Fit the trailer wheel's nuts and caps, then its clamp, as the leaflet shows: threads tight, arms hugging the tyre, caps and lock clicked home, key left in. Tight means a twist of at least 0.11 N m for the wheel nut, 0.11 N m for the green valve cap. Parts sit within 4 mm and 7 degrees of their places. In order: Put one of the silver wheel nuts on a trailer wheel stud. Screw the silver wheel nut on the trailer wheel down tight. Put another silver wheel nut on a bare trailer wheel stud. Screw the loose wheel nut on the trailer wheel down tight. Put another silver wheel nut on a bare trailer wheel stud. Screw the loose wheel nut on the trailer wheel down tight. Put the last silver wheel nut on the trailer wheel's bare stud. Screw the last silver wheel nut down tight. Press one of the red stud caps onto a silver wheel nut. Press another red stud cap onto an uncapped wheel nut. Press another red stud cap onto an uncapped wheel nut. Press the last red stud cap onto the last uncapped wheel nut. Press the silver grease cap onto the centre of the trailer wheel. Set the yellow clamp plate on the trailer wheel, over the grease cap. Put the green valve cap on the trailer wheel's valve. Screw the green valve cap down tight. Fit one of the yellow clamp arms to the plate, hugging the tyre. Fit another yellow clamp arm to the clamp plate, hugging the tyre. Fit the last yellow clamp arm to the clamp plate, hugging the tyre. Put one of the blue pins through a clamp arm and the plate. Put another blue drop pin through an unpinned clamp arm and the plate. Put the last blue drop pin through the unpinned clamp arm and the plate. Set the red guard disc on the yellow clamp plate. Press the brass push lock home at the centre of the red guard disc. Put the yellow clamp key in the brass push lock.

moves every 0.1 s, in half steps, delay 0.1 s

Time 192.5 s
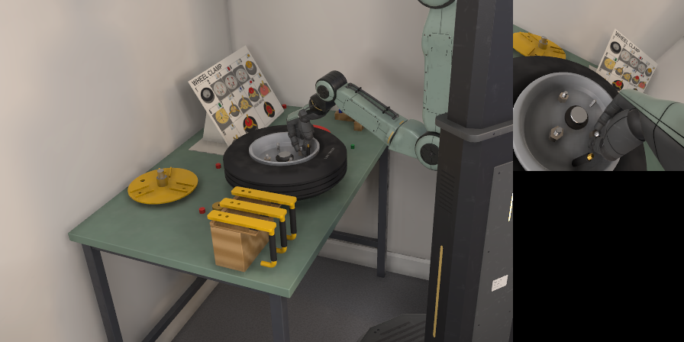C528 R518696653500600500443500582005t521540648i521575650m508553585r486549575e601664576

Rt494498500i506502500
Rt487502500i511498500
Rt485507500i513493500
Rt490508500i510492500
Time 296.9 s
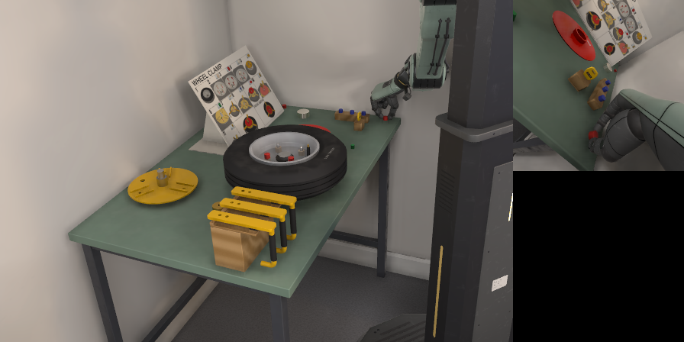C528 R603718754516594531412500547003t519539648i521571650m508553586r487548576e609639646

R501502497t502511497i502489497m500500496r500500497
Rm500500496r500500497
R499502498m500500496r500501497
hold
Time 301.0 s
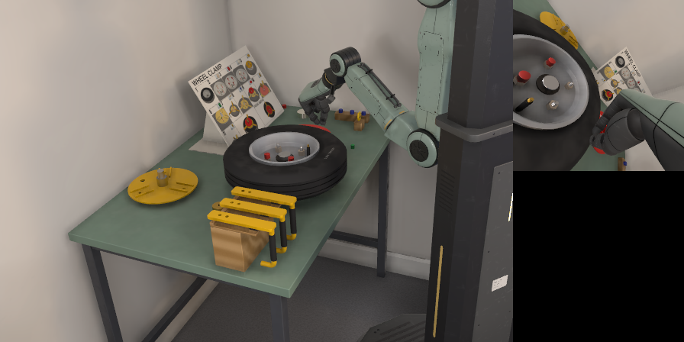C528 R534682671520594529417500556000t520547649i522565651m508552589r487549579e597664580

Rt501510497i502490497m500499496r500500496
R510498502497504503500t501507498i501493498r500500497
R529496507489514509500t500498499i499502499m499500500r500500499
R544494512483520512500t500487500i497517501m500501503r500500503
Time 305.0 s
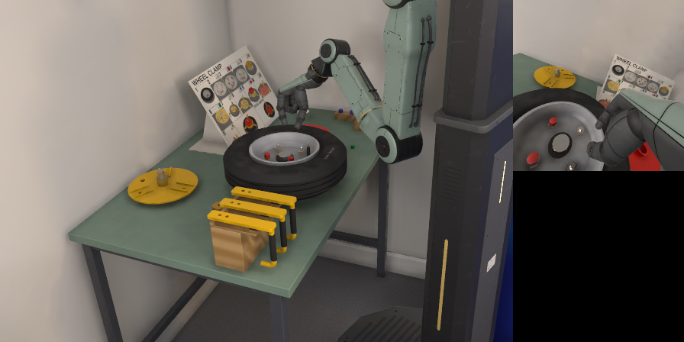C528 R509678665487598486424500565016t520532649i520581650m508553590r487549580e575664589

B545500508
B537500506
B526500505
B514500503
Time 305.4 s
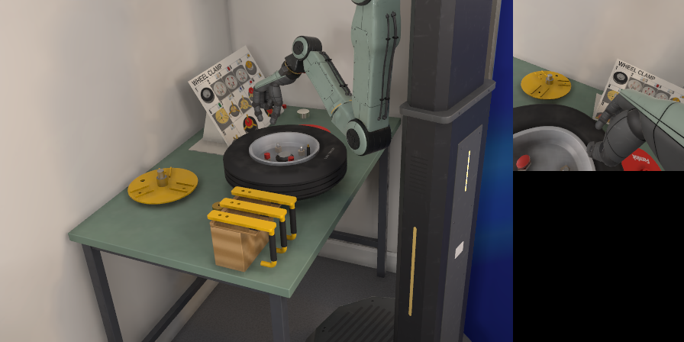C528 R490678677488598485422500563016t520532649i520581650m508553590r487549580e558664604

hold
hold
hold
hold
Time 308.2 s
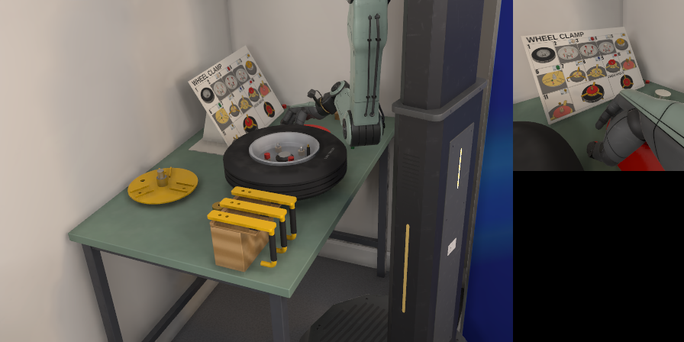C528 R506711710438574475463500593016t520532649i520581650m508553590r487549580e559664612

R500520496
R501522493
R502522495
R500518496
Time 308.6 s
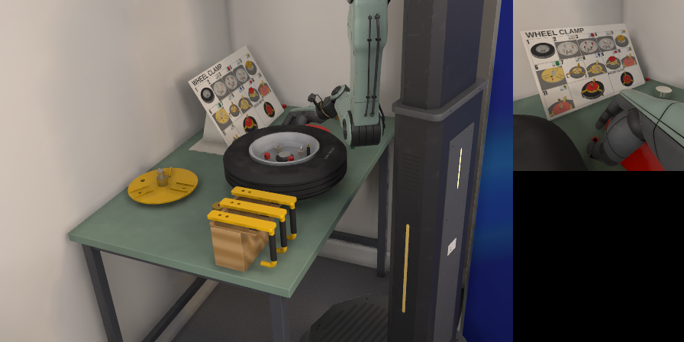C528 R506715709438574475463500593016t520532649i520581650m508553590r487549580e559664612

R498514496t500502500i501497500
R498512496t500505500i501493500
R499510498t500505500
Rt500504500i501493500
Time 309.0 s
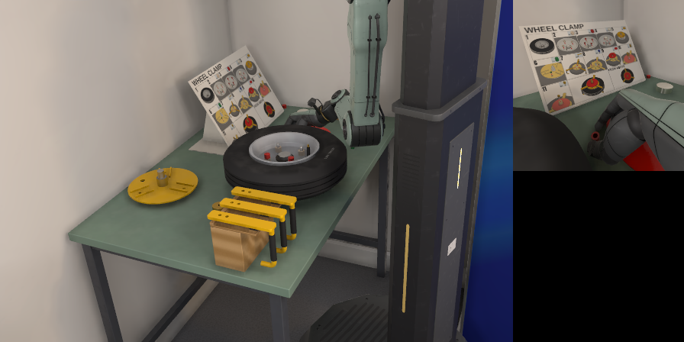C528 R506719708438574475463500593009t520536649i521575651m508553590r487549580e559664612

Rt500504500i501494500
Rt500504500i501494500
Rt499500500i500498499
Rt500504499i500495498m500500498r500500499
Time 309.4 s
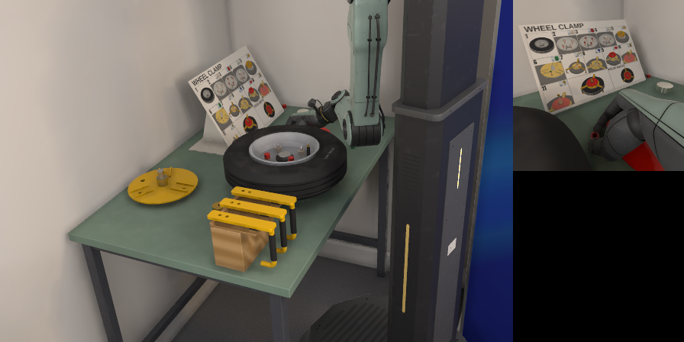C528 R506719708438574475463500593005t520538649i522571651m508553590r487549580e559664612

Rt500506498i500493497m500499496r500500496
Ri501494498
Rt500507498i501493498m500500496r500500496
R500498500m500500496r500500497
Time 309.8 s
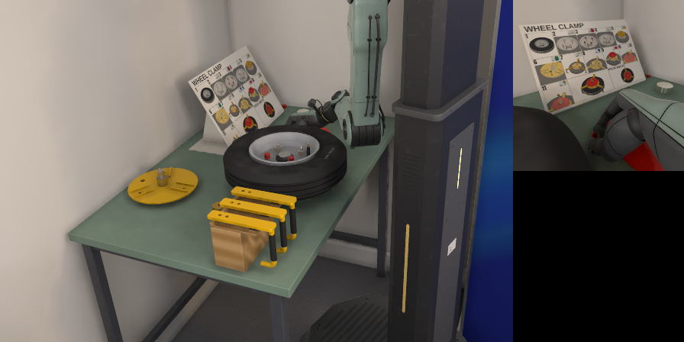C528 R506719708438574475463500593004t520538648i522570650m508552586r487549576e559664612

R500490500m500500496r500500497
R498480501501500497500t501506499m500500496r500501497
R494476501506502484500
R488476503510504472500m500500497r500501497
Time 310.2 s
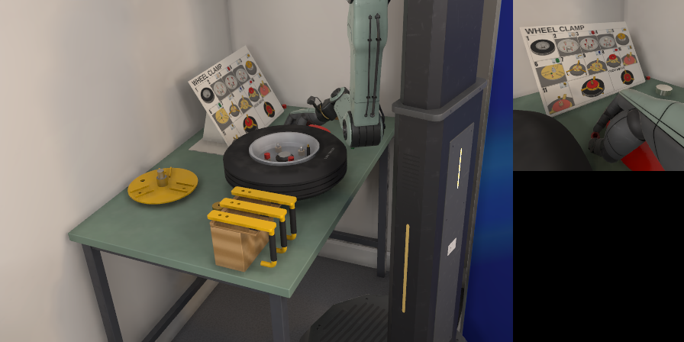C528 R506716709440576476463500593004t519538649i521569650m508552581r487549572e559664611

R484482504512504467500
R483490507514504466500t502507498m500501498r500501498
R484494504514504466500
R484494504514504466500
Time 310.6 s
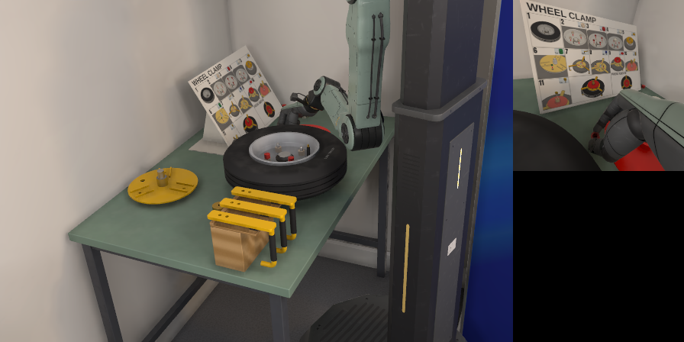C528 R503713710463592487466500594004t520538649i521569650m508553578r487551569e557664607

R484496504513504464500
R484496504513504464500
R483498505511504465500
R483498507511504465500
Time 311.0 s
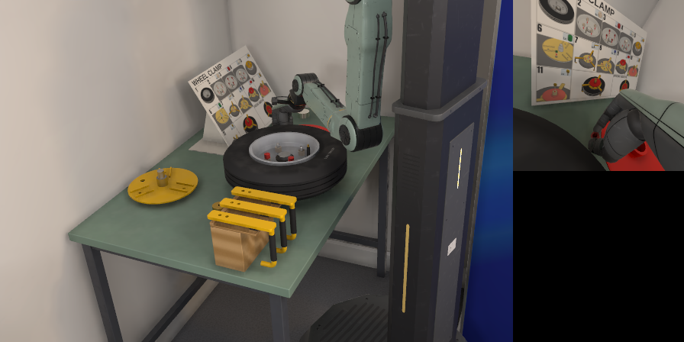C528 R501713712489599496470500595004t520538648i521569650m508554578r487551569e556664608

R485500506511502465500
R484500504511502465500
R483502505510504463500
R483502507510504463500
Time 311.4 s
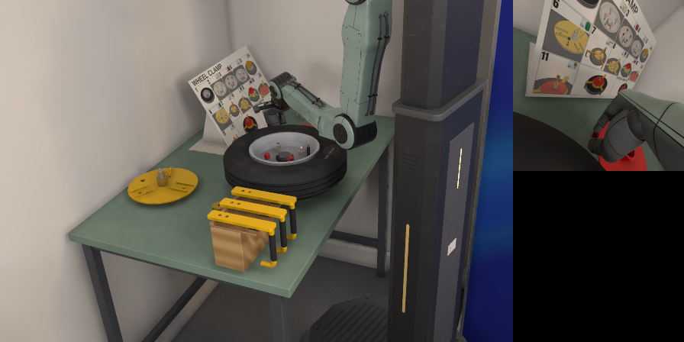C528 R499713713513599504472500596004t520538648i521569650m508554578r487551569e553664611

R483504505508504464500
R483504505509504466500
R483504507509504466500
R485506506508504464500
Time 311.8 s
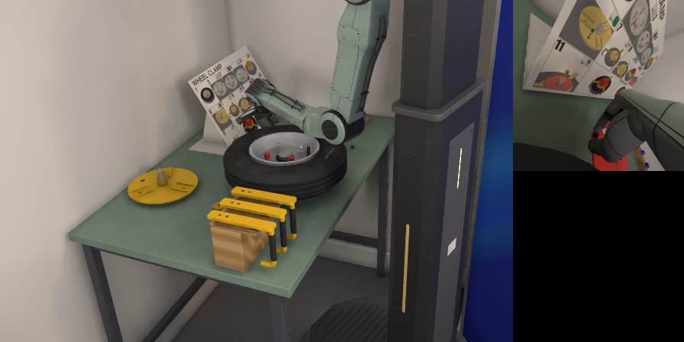C528 R496714715542590511476500597004t520538648i521569650m508554578r487551569e543662618

R483508507508504464500
R483510507508504464500
R485516506507502466500
R487522505506502469500
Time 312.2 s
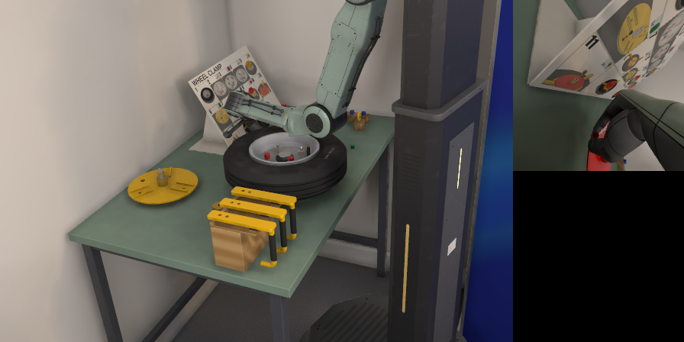C528 R494715717565574514478500598004t520538648i521569650m508554578r487551569e531658624

R493520503506502478500
R496516500
R499512498499500498500
R500506500t501506499i501495499
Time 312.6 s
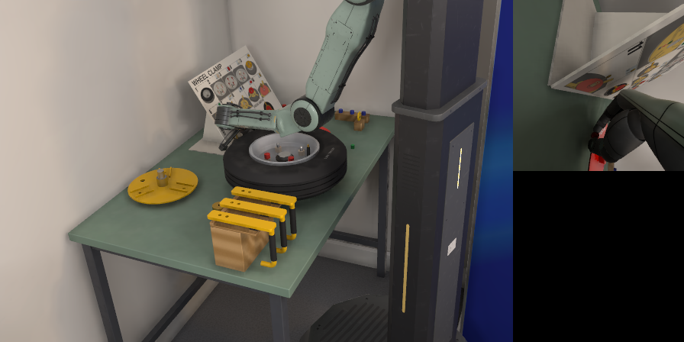C528 R493719717573567515480500598004t520538648i521569650m508554578r487551569e526655627

Rt500503499i500498499
R500502500t500499500i500499500
Ri500501500
Rt500499500
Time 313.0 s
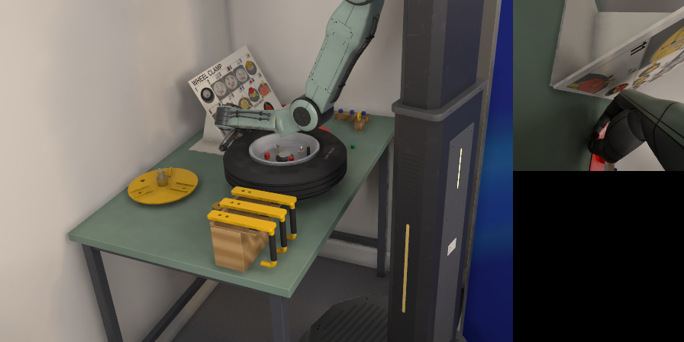C528 R493719717573567515480500598006t520537649i521570650m508554578r487551569e525655628

Ri500502500
Rt501498500i500503500
Rt500494500i499508500m500500502r500499502
Rt500493500i498512500m500501504r500498506
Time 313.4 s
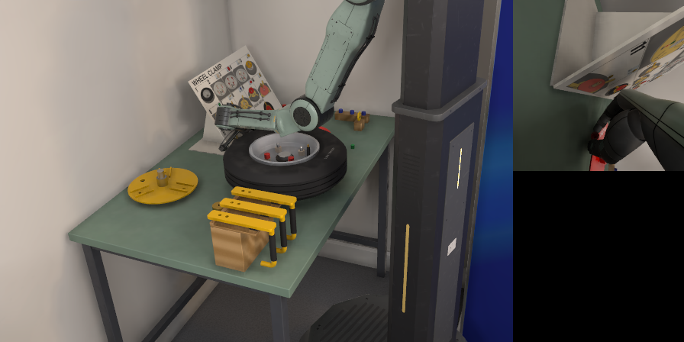C528 R493719717573567515479500598010t520534649i521573650m508553578r487550569e525655628

Rt500496500i499512500m500499508r500498507
Rt499500500i499509500r500499507
Rt500502500i500502500m500500503
Ri500499500m500500504r500500503
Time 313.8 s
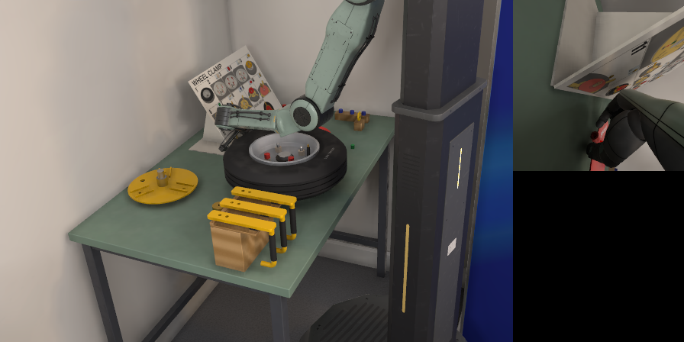C528 R493719717573567515479500598019t519530649i520585650m508553586r487548577e525655628

Rt501503500
Rt500505499i500496499m500499500r500500498
Rm500500496r500500496
Ri500498500m500500496
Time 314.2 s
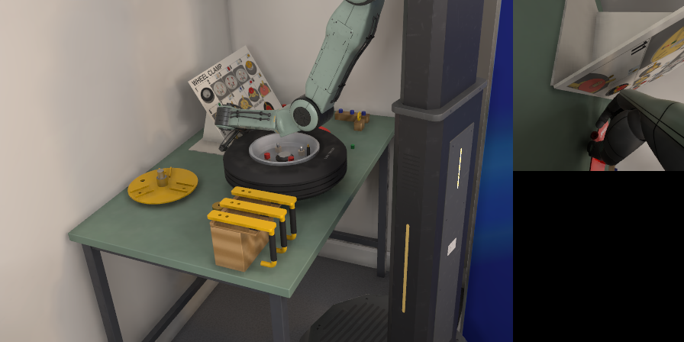C528 R493719717573567515479500598012t519535648i520581649m508552587r487548577e525655628

Rt500501500m500500497r500501497
Rt500496501i500502501m499500504r500500504
Rt500495501i500500501m499500503
Ri500499500m500500503
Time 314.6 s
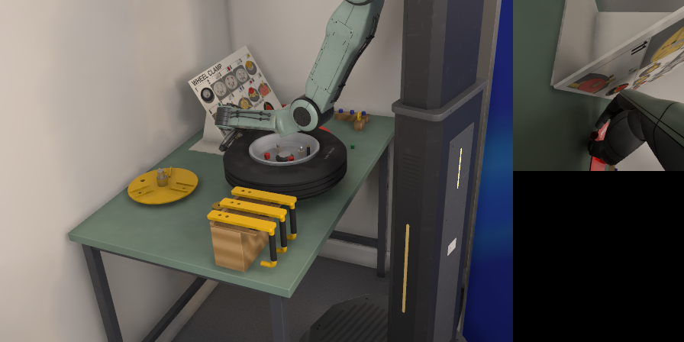C528 R493719717573567515479500598015t519533649i520582650m508552588r487548579e525655628

Rt500499500m500500502
R500498500
R500492500
R500484500
R500478500
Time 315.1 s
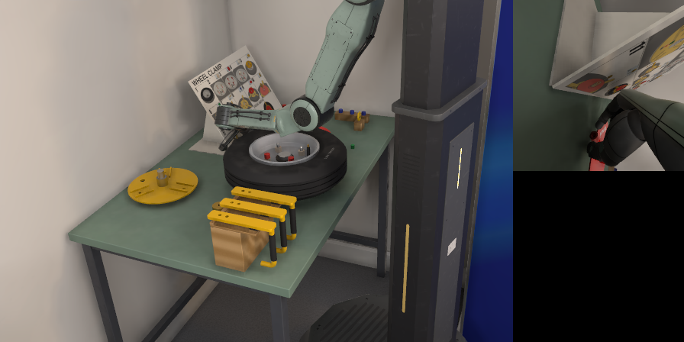C528 R493718717573567515479500598015t519532649i520581650m508552589r487548580e526655627

R503478501498500512500
R504482500494500527500
R509486501493500534500
R507486501493498535500
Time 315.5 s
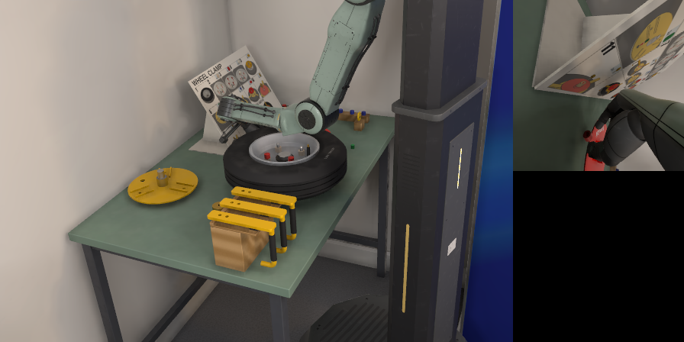C528 R493714717563576513479500598015t519532649i520581650m508552589r487548580e533658624

R510488502492498536500
R510488502492500538500
R512488502492500536500
R513490501492500536500
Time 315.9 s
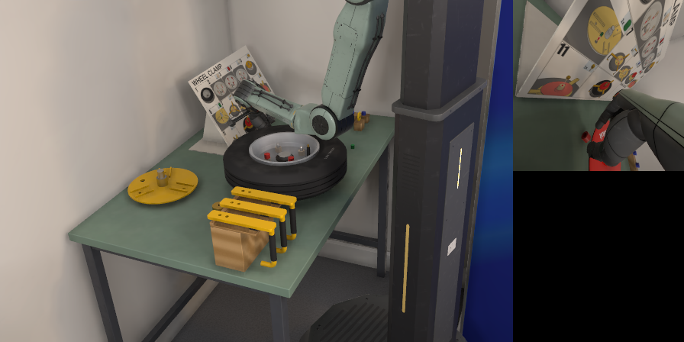C528 R494712717543590509478500598015t519532649i520581650m508552589r487548580e540661621

R513492501493500535500
R515492500493500535500
R516494502492500536500
R516496502492500536500
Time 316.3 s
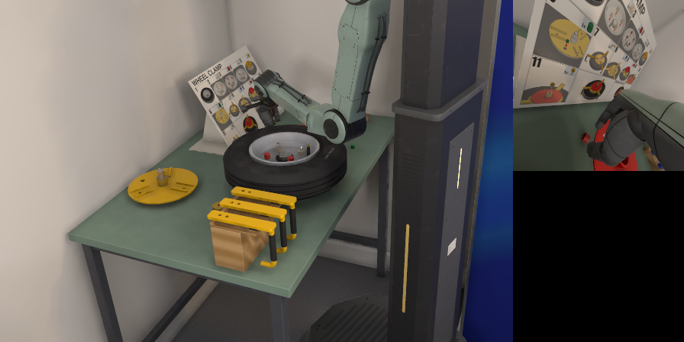C528 R496711717517599504478500598015t519532649i520581650m508552589r487548580e547662617

R516500502492500536500
R516502502492500536500
R517506499492500536500
R515506500492498536500
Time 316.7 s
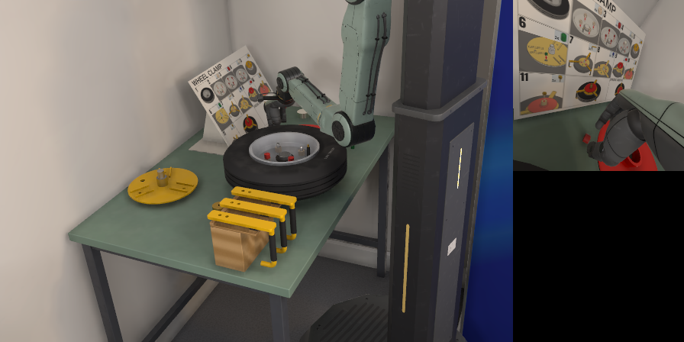C528 R498710717485599496477501597015t519532649i520581650m508552589r487548580e554664613

R515510500492498536500
R514510503492500536500
R512510502492500536500
R510512502492500536500
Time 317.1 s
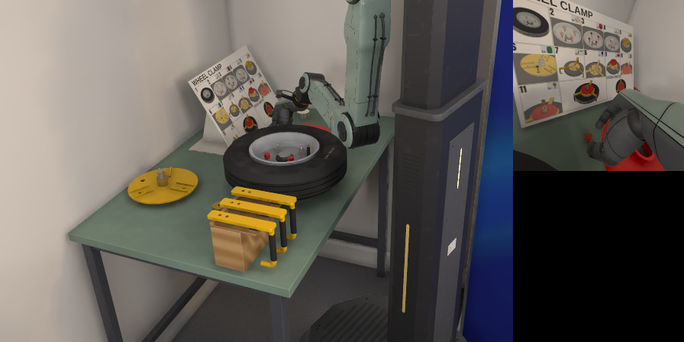C528 R500712717459591489476501597015t519532649i520581650m508552589r487548580e556664611

R509514501492500536500
R507514501492500536500
R505508502494500527500
R503502501
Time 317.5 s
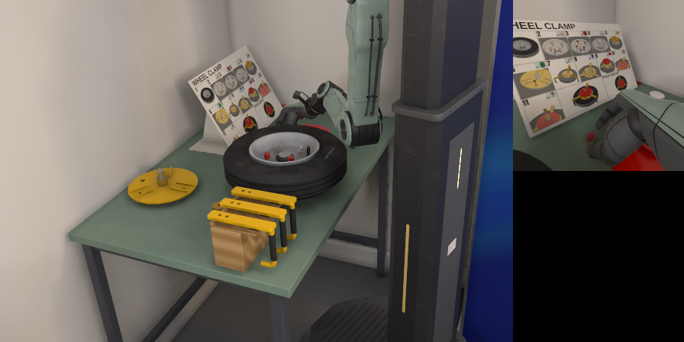C528 R501714717439577484476500597015t519532649i520581650m508552589r487548580e557664613

hold
hold
hold
hold
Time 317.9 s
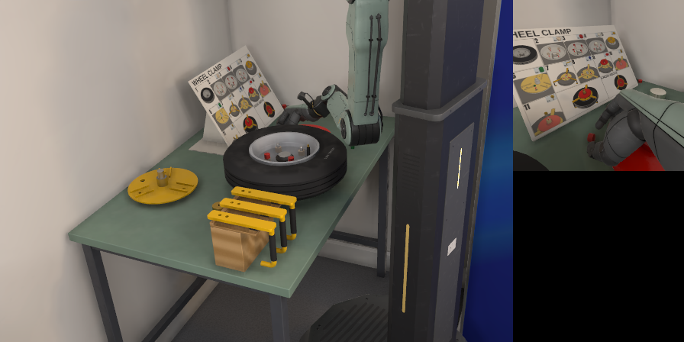C528 R501714717435574484476500597015t519532649i520581650m508552589r487548580e558664613

R490478502
R482460503
R484470503
R487494501
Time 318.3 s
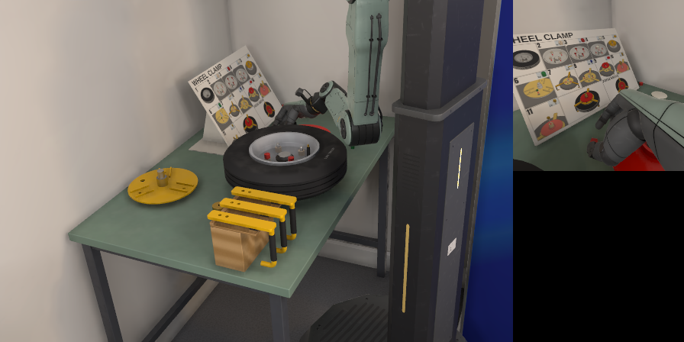C528 R499710718435574484476500597015t519532649i520581650m508552589r487548580e557664613

R494516501
R498528501
R500532500
R500532500
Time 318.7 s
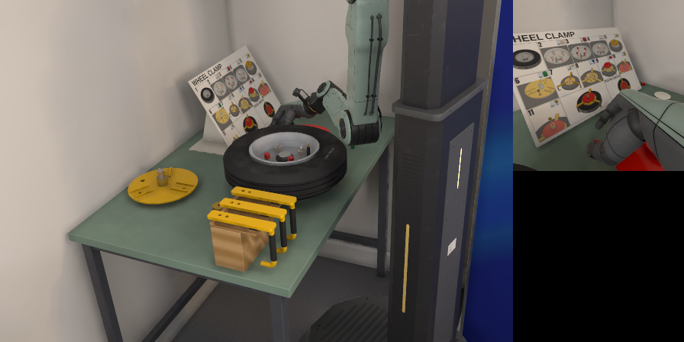C528 R497713718435574483476500597015t519532649i520581650m508552589r487548580e557663614

R500526500
R500518500502502499500t500501500i500499500
R500510500t500505500i500496500
R502508499
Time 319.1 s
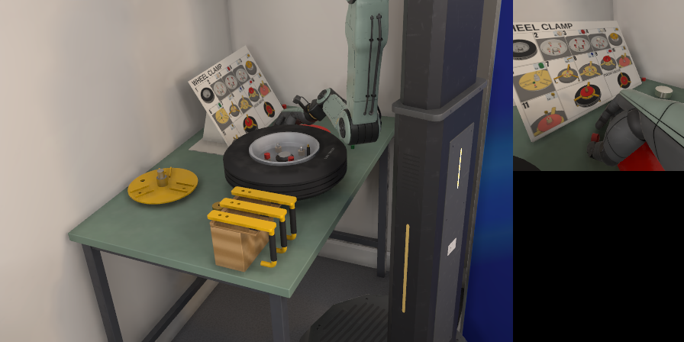C528 R497718718435574484476500597014t519532649i520580650m508552589r487548580e557663614

R500506500t500504500i500496500
R500502500t500504500i500496500
Rt500504500i501496500
Rt500504500i501495500
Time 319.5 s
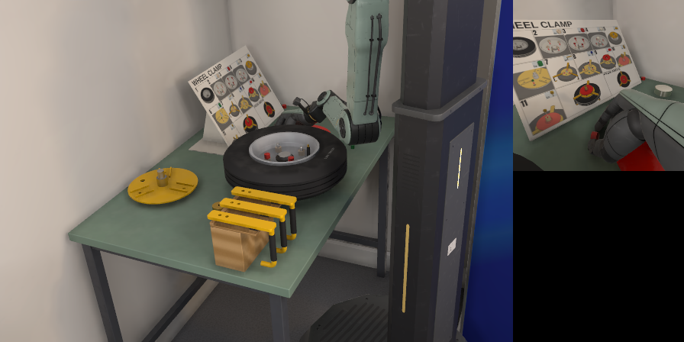C528 R497719718435574484476500597006t520538649i521575650m508552589r487548580e557663614

Rt499504500i500495500
Rt499500500i499499500
Rt500504499i501497499m500500499r500500499
Rt500506498i501494498m500500496r500500496
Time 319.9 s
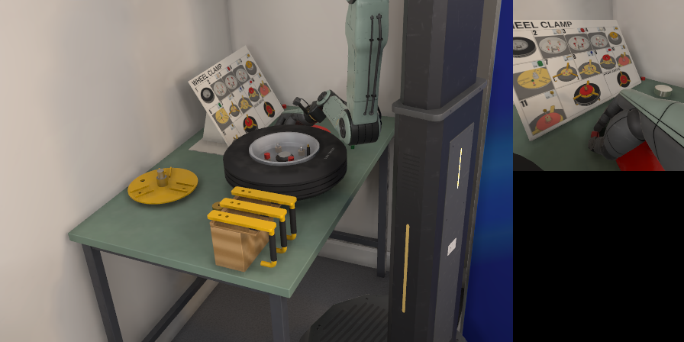C528 R497719718435575484476500597003t520540649i521573651m508552589r487548580e557663614

Rt500507498i501494498
Rm500500496r500500496
R500498500t500504499i500496499m500500496r500500497
Rt500502499i500498499m500500496r500500497
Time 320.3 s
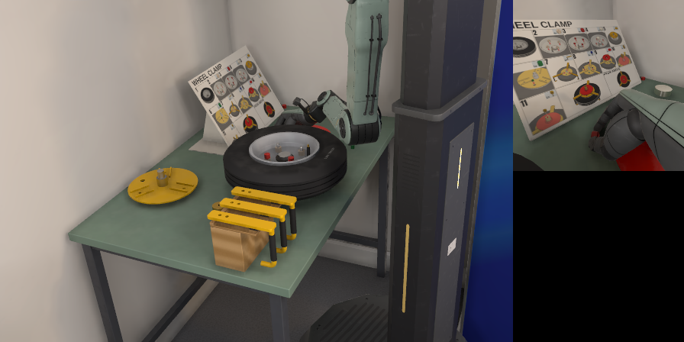C528 R497719718435575484476500597002t520541649i521572650m508552585r487549575e557663614

Rr500501498
hold
Rr500501500
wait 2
R500496500
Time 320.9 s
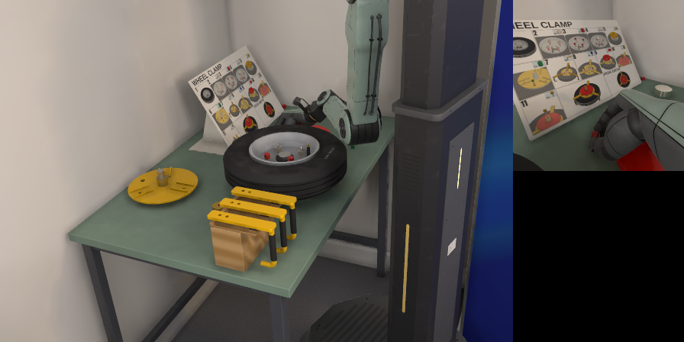C528 R497718718435575484476500597003t520540648i521572650m508552582r487550572e557663614

R500492500499500498500
R497488499503500486500
R493486499507500471500
R492488497508500464500
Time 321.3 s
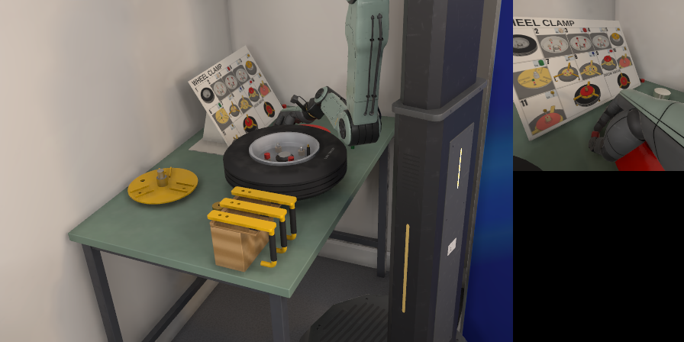C528 R497717718441579486476500597003t520540648i521572650m508552581r487550572e557664614

R492492497508500464500
R493494499508498464500t501504499i501496499
R491494499508498464500t501505499i501495499m500501499r500500499
R491494499508500464500t501506499i501494499m500501497r500501498
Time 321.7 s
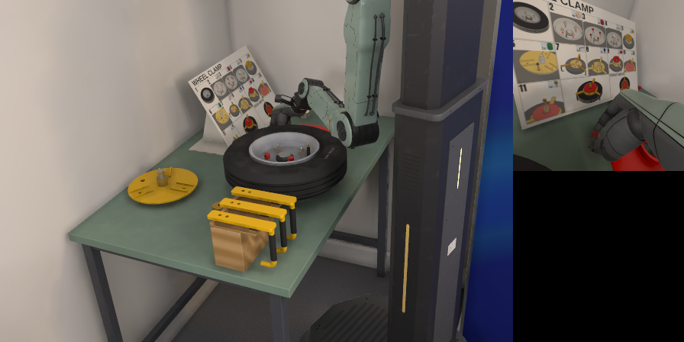C528 R497716718465593491476500597003t520540648i522572650m508552581r487550572e555664612

R493496499510500463500t501507498r500501497
R492498497510500463500i501494498m500500497r500501497
R492500497508500464500i501493498m500500497
R491500499508500464500r500501498
